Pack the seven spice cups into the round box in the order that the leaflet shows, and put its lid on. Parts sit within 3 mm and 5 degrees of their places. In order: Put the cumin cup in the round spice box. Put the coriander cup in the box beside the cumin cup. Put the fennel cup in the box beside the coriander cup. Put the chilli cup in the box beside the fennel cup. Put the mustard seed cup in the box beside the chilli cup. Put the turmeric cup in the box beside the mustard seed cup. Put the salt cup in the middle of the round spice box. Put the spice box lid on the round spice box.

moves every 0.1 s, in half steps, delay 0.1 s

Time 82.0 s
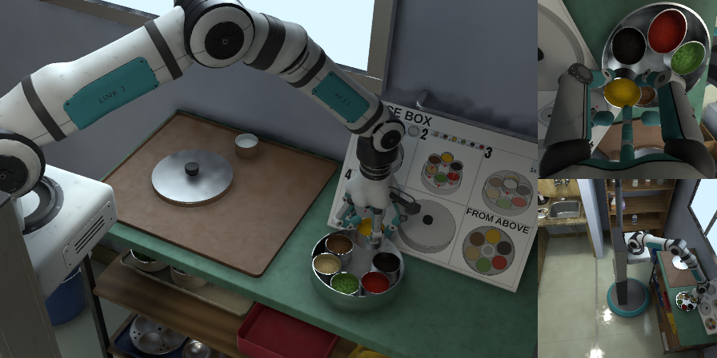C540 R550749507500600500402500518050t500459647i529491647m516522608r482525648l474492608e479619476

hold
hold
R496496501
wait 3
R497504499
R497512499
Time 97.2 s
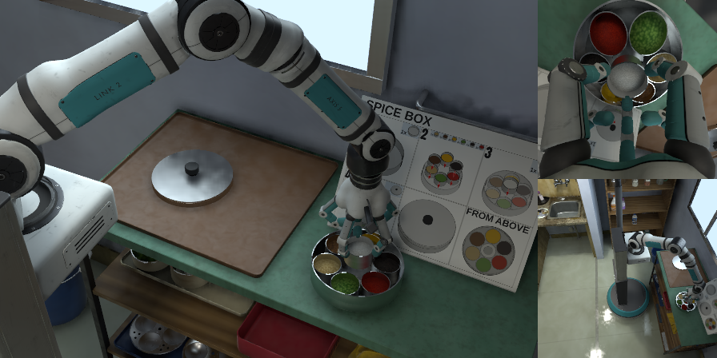C540 R544750501500600500437500578043t500449646i549485647m516522608r493509648l474492608e478614473

R496498498
hold
hold
R497504499
R497510499
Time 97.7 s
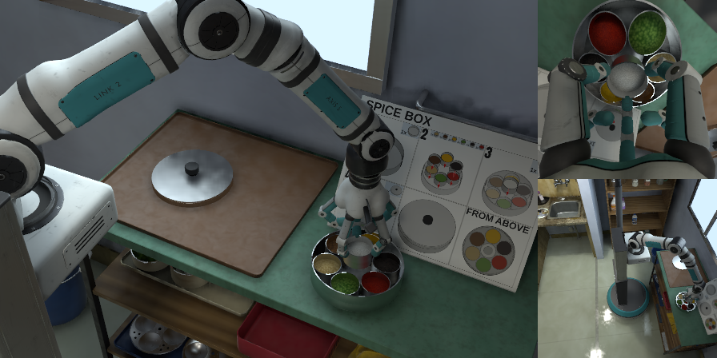C540 R544750501500600500437500578043t500449646i549485647m516522608r493509648l474492608e478614473

R497512499
R497510499
hold
hold
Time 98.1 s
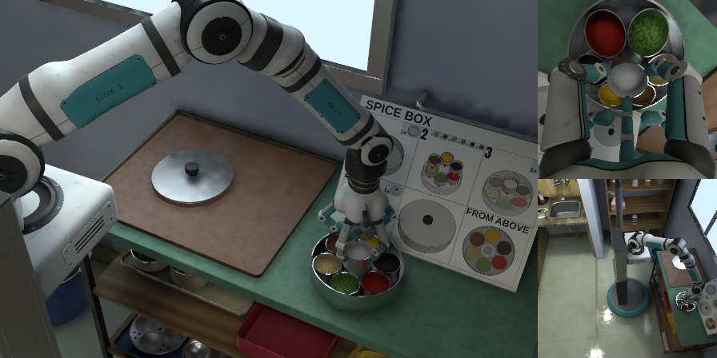C540 R544753501500600500437500578043t500449646i549485647m516522608r493509648l474492608e478616474

hold
R499498498
R499500498
R497512499
R497526499
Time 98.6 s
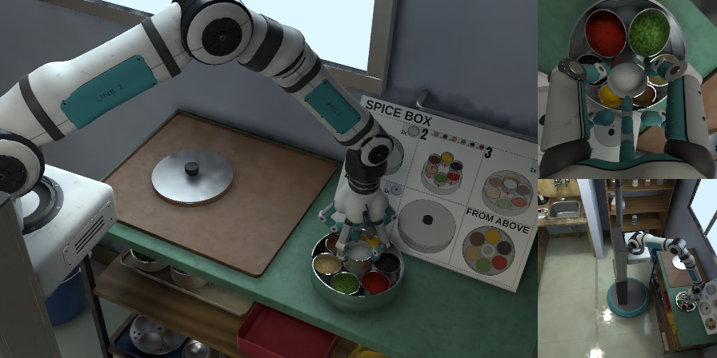C540 R544753501500600500437500578043t500449646i549485647m516522608r493509648l474492608e479617474

R497528499
R499522498
R499516498
R497510499
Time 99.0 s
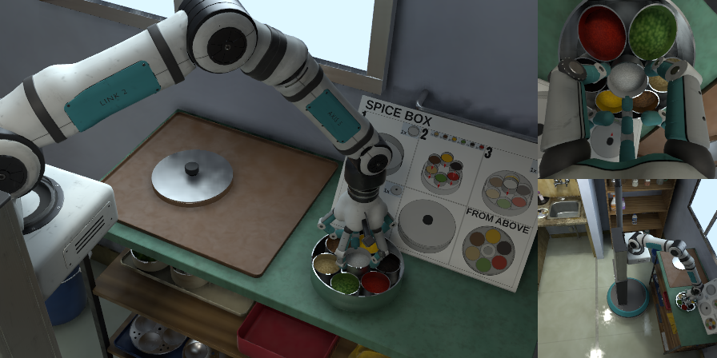C540 R544759501500600500437500578043t500449646i549485647m516522608r493509648l474492608e480621475

hold
hold
hold
Rt500500501i500499500r501500500
hold
